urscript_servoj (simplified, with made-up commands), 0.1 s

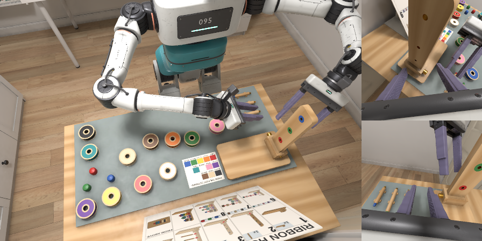R joints 81 29 -87 98 -66 36 -38, 454 123 113, 0 86 -50, 100 0 0, 33. L joints 94 61 -87 94 -65 64 -14, 541 202 144, 25 -58 -77, -72 -64 25, 83. Torso joints 289. Base. Camera 779 -252 799, -47 12 -88, 25 97 -1
right: servoj([1.4070, 0.5025, -1.5209, 1.7093, -1.1578, 0.6240, -0.6608])
right: rq_move(190)
left: servoj([1.6415, 1.0604, -1.5098, 1.6479, -1.1316, 1.1185, -0.2372])
left: rq_move(89)
set_torso([0.289])
set_base([0.000, 0.000, 0.0000])

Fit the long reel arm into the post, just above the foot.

right: servoj([1.4541, 0.4649, -1.6484, 1.7987, -1.3071, 0.5136, -0.4716])
left: servoj([1.5683, 0.9538, -1.3686, 1.3662, -1.0021, 1.3242, -0.7703])
set_torso([0.292])
set_base([0.000, 0.000, -0.0001])
